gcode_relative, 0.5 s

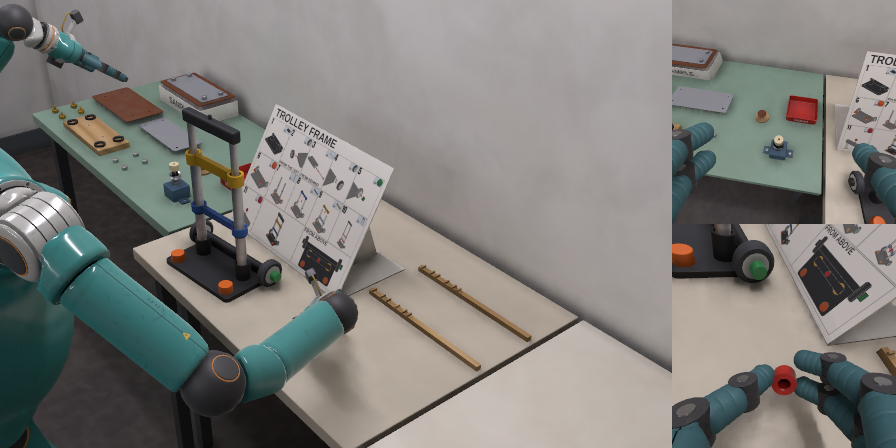R 497 -341 810, 52 64 -57, 85 -45 27, 13, tips 0 -16 146, 12 16 146, -12 14 147. L 539 298 1143, 77 -9 -63, -11 -99 0, 105, tips 0 62 146, 12 -60 146, -12 -60 146. Base. Camera -522 -1228 1823, 66 54 -52, 63 -77 -1

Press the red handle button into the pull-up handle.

T1 G91 G1 X-1.3 Y-0.3 Z-26.0 A8.6 B-7.6 C4.0 S10.5
T1 M100 (middle) 0.0 1.2 0.1
T2 G91 G1 X0.0 Y0.0 Z0.0 A0.0 B0.0 C0.0 S104.9
